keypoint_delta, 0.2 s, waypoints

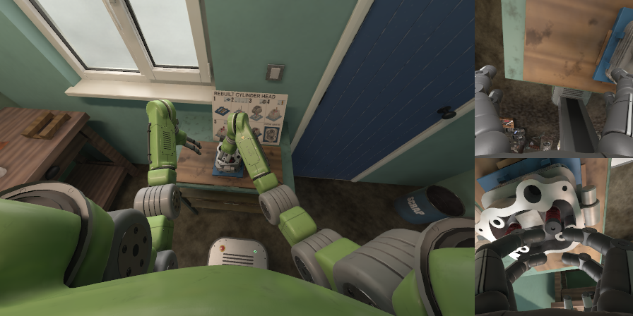R -56 669 434, -24 97 9, -34 0 -94, 19, tips 18 -17 131, 18 18 131, -18 18 131, -18 -17 131. L -264 632 431, -1 100 3, 100 1 7, 126, tips 19 83 142, 18 -82 141, -18 -82 142, -18 82 142. Base. Head 5 58. Camera 813, 0 85 53, 100 0 0

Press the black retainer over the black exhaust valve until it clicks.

R500500500497500494502501506t500502500i500495500m500495500r500505500 L500500500t500499501i500500500m500499499r500500500 B500500500 E500500
